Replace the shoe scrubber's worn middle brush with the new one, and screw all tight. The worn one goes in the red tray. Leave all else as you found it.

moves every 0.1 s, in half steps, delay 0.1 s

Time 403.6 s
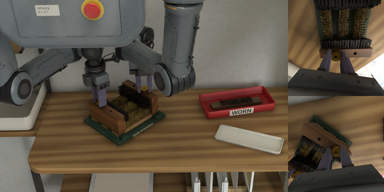C535 R488720578500600500600500496027e511658502 L449719561500600500549500413029e399659499

hold
R500500500500500500512 L498502501500500500510
R500500500500498500500 L498502501500498500500
R500500500500492500500 L498502501500492500500
R500500500500474500500 L498502501500474500500
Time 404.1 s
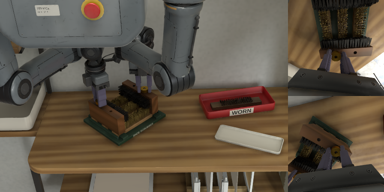C535 R488720578500600500600500496027e511658502 L449719561500600500549500413029e399659499

R500500500500452500500 L500500500500452500500
R500500500500426500500 L502500499500426500500
R502500499500404500500 L500500500500406500500
R503500501500394500500 L497500499500396500500
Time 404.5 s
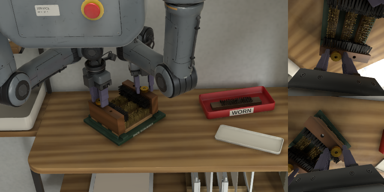C535 R488720578500600500592500540039e513658499 L449720562500600500581500442039e397659497

R500500500501394502500 L499498498500396500500
R499500498501394502500 L502500499501396502500
R500500500500394500500 L500500500501396502500
R501500502500394500500 L500500500502396499500
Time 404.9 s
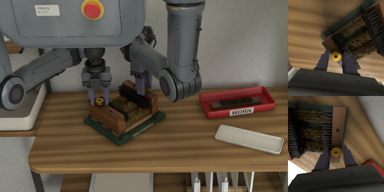C535 R488720578500600500534500594039e515659495 L449720561499600499598501518039e394659494

R501500502501394502500 L500500500502396499500
R499500498501394502500 L500500500501396502500
R499500498500394500500 L500498500500396500500
R501500502500394500500 L501498502500396500500
